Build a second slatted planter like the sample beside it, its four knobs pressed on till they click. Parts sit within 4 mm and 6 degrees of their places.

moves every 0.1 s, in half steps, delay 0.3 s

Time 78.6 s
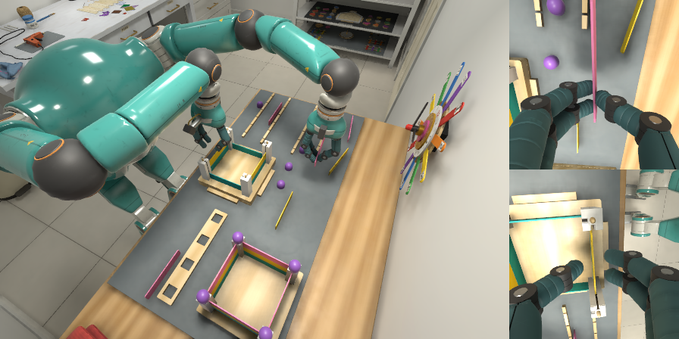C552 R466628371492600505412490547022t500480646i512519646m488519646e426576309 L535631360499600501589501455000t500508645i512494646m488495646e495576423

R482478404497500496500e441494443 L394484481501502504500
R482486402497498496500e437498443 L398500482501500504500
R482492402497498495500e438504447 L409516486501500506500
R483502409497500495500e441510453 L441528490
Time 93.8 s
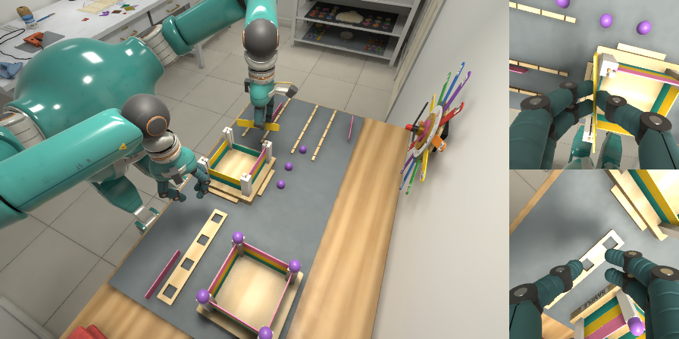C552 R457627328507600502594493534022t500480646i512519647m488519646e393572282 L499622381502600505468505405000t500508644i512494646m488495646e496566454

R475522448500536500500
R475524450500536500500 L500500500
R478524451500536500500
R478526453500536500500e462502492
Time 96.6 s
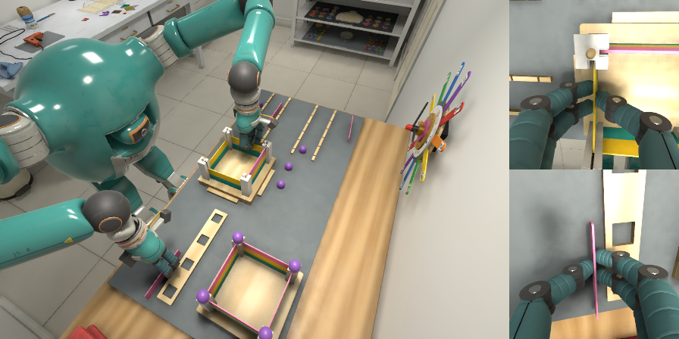C552 R442654297514599492587484453000t500492646i512508647m488508647e366582272 L493643381504600508451509413000t500508644i512494646m488495646e499573451

hold
R500498500 Lt500489495i500507497m500508497
R500486500 Lt500496498i500503499m500503499
R500468500 Lt500501500i500499500m500499500
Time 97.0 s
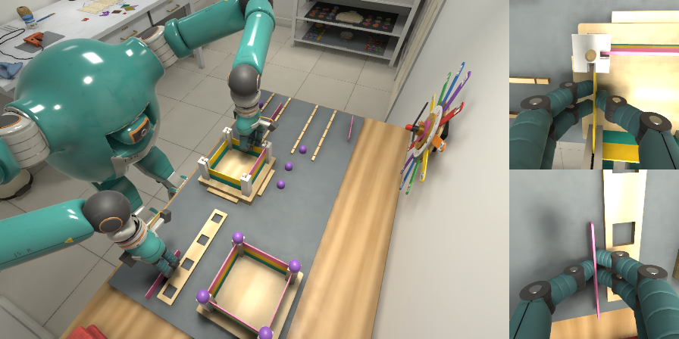C552 R442655297514599492587484453000t500494645i512507646m488507646e366582272 L493644381504600508451509413000t500508644i512494646m488495646e499573451

R503454504500492500500e495478505 L500498500t500502500i500498500m500498500
R504446507500482502500 Lt500503500i500497500m500497500
R510448520500474502500 Lt500504500i500496500m500496500
R515452534500466502500 L500498500t500510500i500491500m500489500
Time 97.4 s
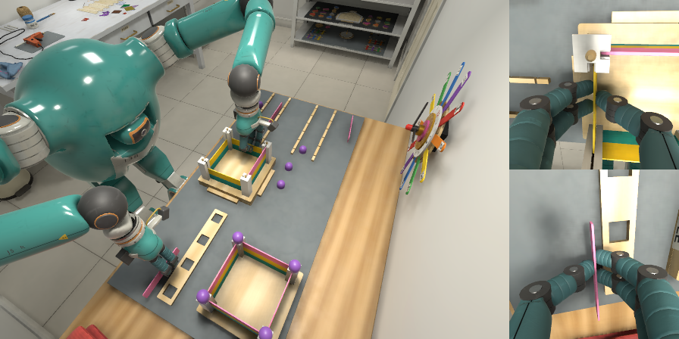C552 R442650297514599492587484454000t500494645i512507646m488507646e366581272 L493644381504600508451509413000t500510645i512492646m488494647e499573451

R521460541500462502500 L500482500t500508500i500491500
R522466547500460502500 L500462500
R523468550500460502500 L500438500m500496500
R523470550500462502500 L504424501500498500500t500501501
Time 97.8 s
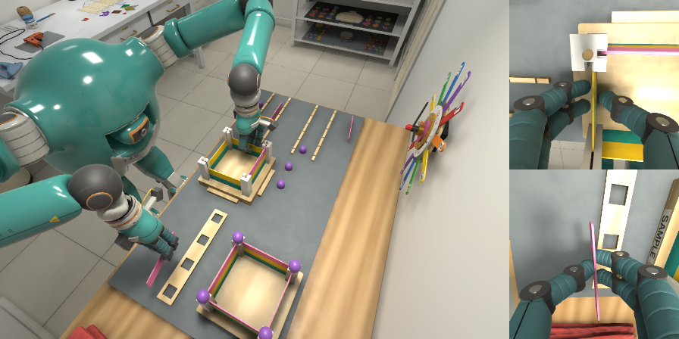C552 R444639302515599496595485473000t500494645i512507646m488507646e368577273 L493643381503600508451509413012t500516645i512487646m488487646e499573451

R525474550500462502500 L520432510498484500500
R525478552500462502500e546486517 L540448518494470501500
R527478552500462502500e547486519 L556470525494462501500
R525480554498462502500e549488521 L565486529495462503500
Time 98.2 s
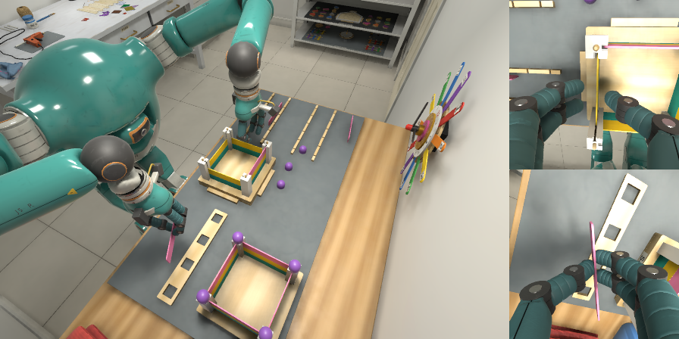C552 R450632313514599500599486502000t500494645i512507646m488507646e376575275 L494630382504600507453508412022t500520645i512482646m488481646e497569452

R525482554498462502500e551492522 L567498529495462503500
R525482554500462502500e550492524 L567502529494462501500
R525484554500462502500e550494526 L567504529494462499500
R527486554498462502500e551494528 L570506531494462499500
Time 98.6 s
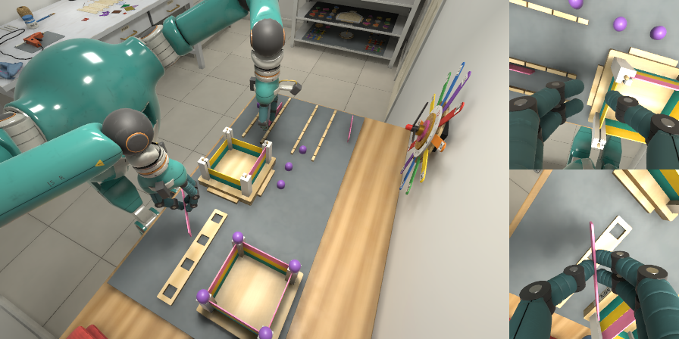C552 R455628324511599503595488530000t500494645i512507646m488507646e386572279 L506624387500600503478503402022t500520646i512482646m488481646e496568459

R528488556498462500500e552494532 L570510531496462499500
R526488556498462500500 L567512529495464497500
R526490556498462502500 L565512528493464497500
R528494556498462502500 L565514529493462497500
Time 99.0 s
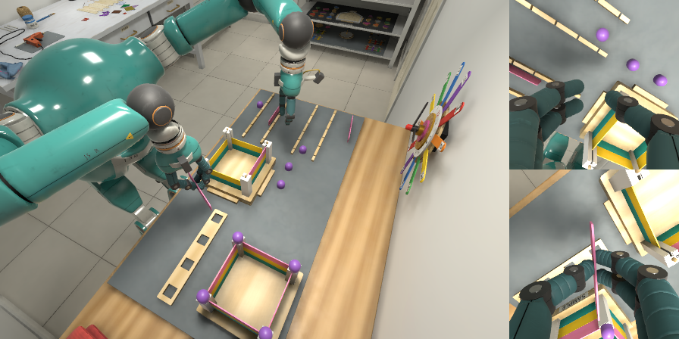C552 R461624336508599506582490556000t500494645i512507646m488507646e398571284 L521625393499600499507499400022t500520646i512482646m488481646e496570464

R528500556500462500500 L567516529495462497500
R525508554500464500500 L567516527495462497500e502508502
R518518539498470500500 L565518528495462497500e502506500
R511524524498478500500 L565518528495462495500e504508497
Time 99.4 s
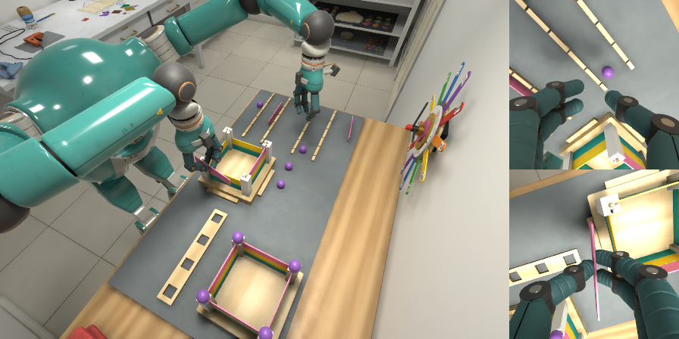C552 R467623348505600507563492577000t500494645i512507646m488507646e409571292 L536628399502600494534494406022t500520646i512482646m488481646e497573467

R504518509500488500500 L565520528495462495500e505512495
L564522526495464495500
L562524526495464495500
R500500500 L563526528495462495500
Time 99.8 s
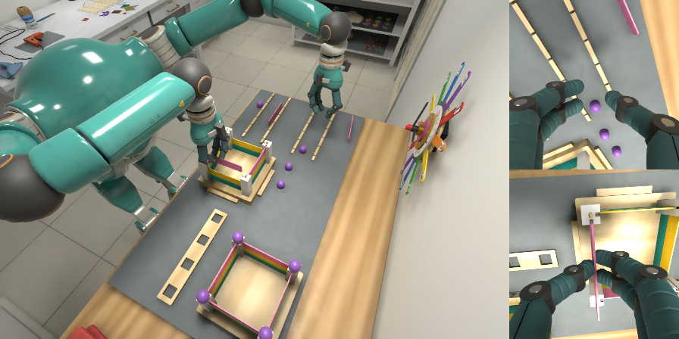C552 R471627356503600507546493589000t500494645i512507646m488507646e417573298 L551632405506599492559490420022t500520646i512482646m488481646e497575467

L563528528497462495500
L561532526497462495500
L558538523497462495500
L551542522499464494500
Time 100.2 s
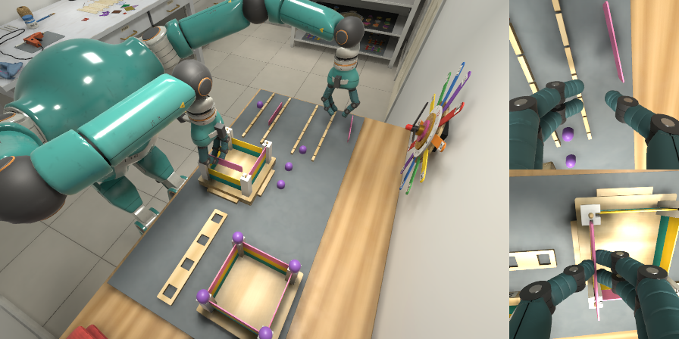C552 R471627356504600507545492589000t500494645i512507646m488507646e417574298 L565637411512599490579485440022t500520646i512481646m488481646e499579464

L535540513499474496500
Rt500514493i500487494 L518536507499484496500
L504522501
hold
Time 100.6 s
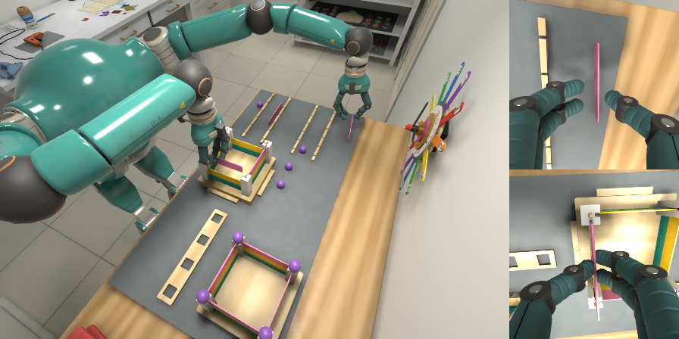C552 R471627356504600507545492589000t500494645i512507646m488507646e417574298 L577645416518598493591481463022t500520646i512481646m488481646e501584459

L500500500500500500500
L500500500
R502502500 L500502500t500495500i500503501m500504500
R502510500502502500500 L502510500i500504501m500505500
R502518500505502497500 L504520497500502500500t500494500i500504500
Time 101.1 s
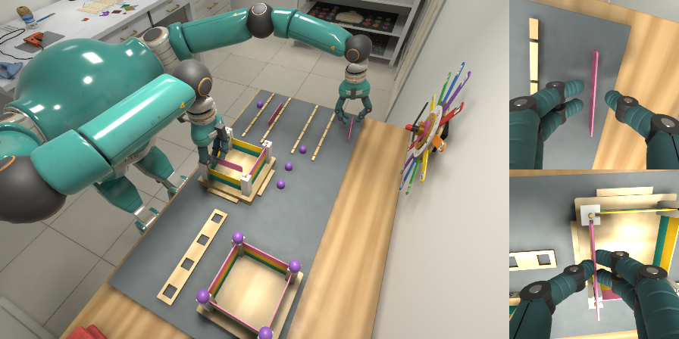C552 R471627356504600507545492589000t500493645i512507646m488507646e417574298 L578649416519598493592480468022t500520646i512481646m488481646e502587458

R502518498504502497500e494504491 L505524497t500494500i500506500m500505500
R502514498 L505522497t500494500i500506500m500505500
R500512500 L504518499t500494500i500505500m500505500
R500516502 L502514500t500494500i500506500m500505500
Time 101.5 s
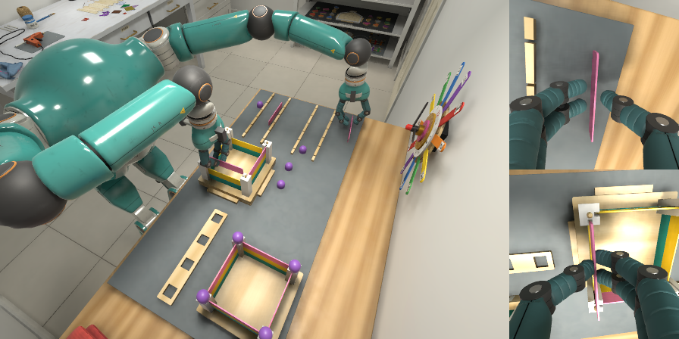C552 R471629356505599509546490588000t500493645i512507646m488507646e417575297 L579652416519598493592480467013t500515646i512485647m488485646e502588457

R500524502 Lt500495500i500506500m500505500
R500530500 Lt500499500i500503500m500505500
R500526500 Lt500496498i500503498m500503499
R500518500 Lt500489495i500507496m500506497
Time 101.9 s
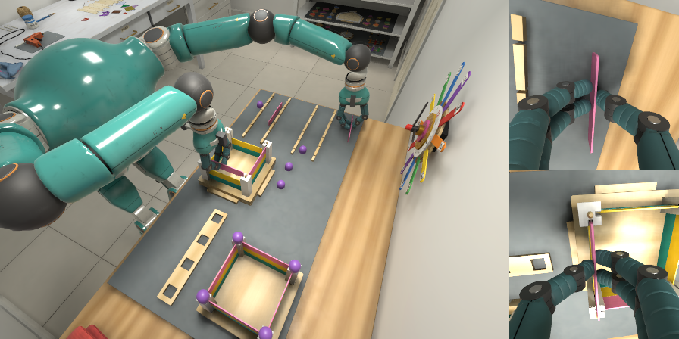C552 R472633356505599509547490588000t500493645i512507646m488507646e417576297 L579655415519598493592480467000t500508646i512491647m488491647e503590456

R500510500 Lt500483491i500511494m500510494
Li500512494m500511494
Li500513494m500512494
Lt500485492
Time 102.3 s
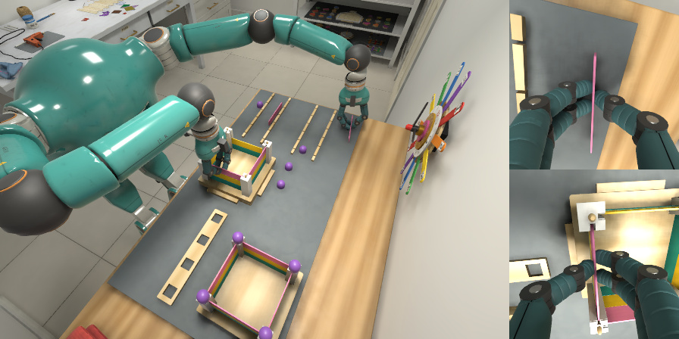C552 R471637356505599509546490588000t500494645i512507646m488507646e417579296 L579655415519598493592480467000t500507646i512492647m488492647e503590456

hold
hold
hold
hold
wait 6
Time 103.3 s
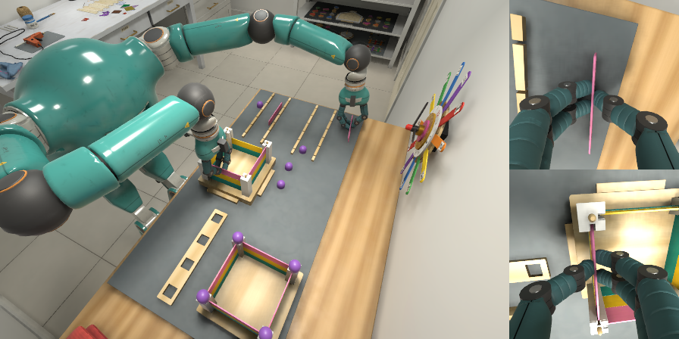C552 R471637356505599509546490588000t500494645i512507646m488507646e417579296 L579655415519598493592480467000t500506645i512492646m488492646e503590456

Rt500510496i500491496m500492497 L500486500
Rt500503499i500497499m500497499 L498468498
Rt500499500i500501500m500501500 L493450497500500502500
R500500498t500498500i500502500m500502500 L484438493
Rt500497500i500503500m500503500 L458436484503502504500
R500498500t500495500i500504500m500505500 L428438476503504505500
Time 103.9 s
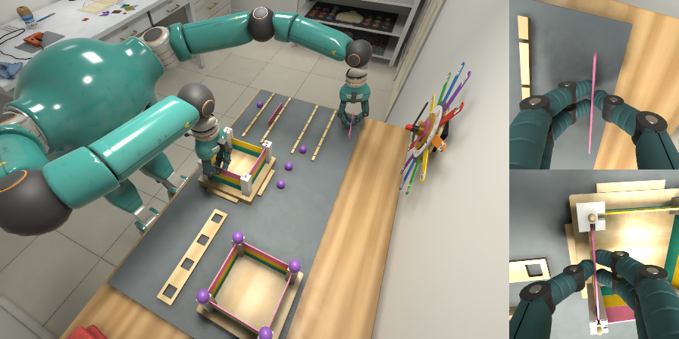C552 R471637356505599509546490588000t500493645i512507647m488508646e417579296 L579651415519598493592480467000t500506645i512492646m488492646e503589456

R500484500t500486500i500513500m500513500 L412446471504504507500e479452539
R500468500t500482500i500518500m500517500 L406456468504504507500e479458535
R497448495t500485500 L403464467504504507500e482468530
R489436486498500502500 L401466467502504508500e485474526
